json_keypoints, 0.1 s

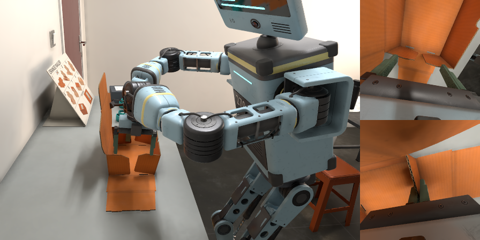R 527 -168 36, 9 0 -100, -2 -100 0, 3. L 511 61 105, 6 0 -100, -100 1 -6, 110. Base. Camera 545 923 594, -19 -90 -39, -98 17 8
{"right": {"points": [516.3, -168.1, 155.3, 527.8, -157.1, 35.8, 527.2, -179.6, 35.8]}, "left": {"points": [504.3, 60.4, 224.6, 446.2, 61.8, 101.1, 575.9, 59.9, 108.4]}, "base": [0.0, 0.0, 0.000]}

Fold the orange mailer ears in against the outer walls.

{"right": {"points": [517.1, -168.4, 148.9, 524.9, -158.8, 29.2, 524.4, -178.8, 29.2]}, "left": {"points": [515.3, 59.9, 213.2, 466.5, 61.6, 92.7, 566.4, 60.0, 93.7]}, "base": [0.0, 0.1, 0.000]}
